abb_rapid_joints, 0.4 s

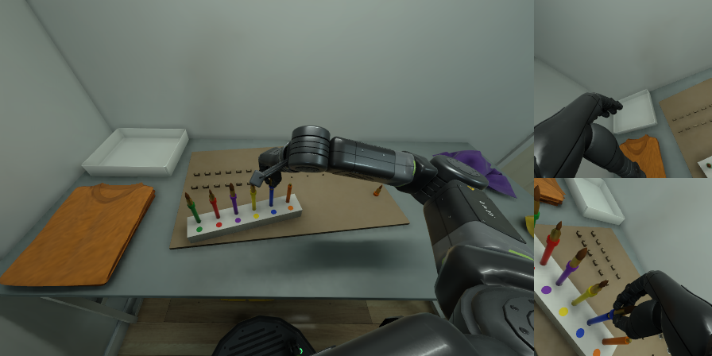R joints 70 49 -64 128 47 -87 52, 445 -153 972, 8 -9 -99, 96 29 5, 5, tips 15 36 124, 24 55 125, 6 58 126, -10 43 56, -22 42 51. L joints 121 17 -52 59 63 -115 33, 524 152 1371, 0 0 -100, -100 0 0, 96, tips 15 12 123, 21 -106 124, 4 -106 125, -13 -107 122, -28 -104 102. Torso joints 284. Base. Head -17 44. Camera 94 -25 1376, 66 -21 -72, -29 -96 1
T_ROB_R: MoveAbsJ [70.1,48.7,-64.3,128.5,46.7,-87.2,52.5], vmax, fine, tool0;
T_ROB_R: g_MoveTo 5.4;
T_ROB_R: Set_thumb [15.4,36.5,124.4];
T_ROB_R: Set_index [23.8,55.4,125.3];
T_ROB_R: Set_middle [5.9,58.3,125.5];
T_ROB_R: Set_ring [-9.9,42.9,56.0];
T_ROB_R: Set_little [-22.1,41.6,50.6];
T_ROB_L: MoveAbsJ [121.2,17.2,-52.0,59.2,62.9,-115.1,33.2], vmax, fine, tool0;
T_ROB_L: g_MoveTo 96.0;
T_ROB_L: Set_thumb [15.0,12.0,123.1];
T_ROB_L: Set_index [21.1,-105.7,124.2];
T_ROB_L: Set_middle [4.0,-106.2,125.3];
T_ROB_L: Set_ring [-12.5,-106.9,121.5];
T_ROB_L: Set_little [-28.1,-104.4,102.2];
Set_torso [284.4];
Set_base [0.0,0.0,0.0];
Set_head [-17.1,43.7];

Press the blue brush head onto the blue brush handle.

T_ROB_R: MoveAbsJ [68.6,49.0,-65.0,128.5,45.0,-86.1,52.7], vmax, fine, tool0;
T_ROB_R: g_MoveTo 0.0;
T_ROB_R: Set_thumb [15.5,44.1,122.2];
T_ROB_R: Set_index [23.0,52.3,124.2];
T_ROB_R: Set_middle [6.5,53.2,123.4];
T_ROB_R: Set_ring [-10.8,42.9,55.2];
T_ROB_R: Set_little [-21.7,41.6,50.6];
Set_base [0.1,0.1,0.0];
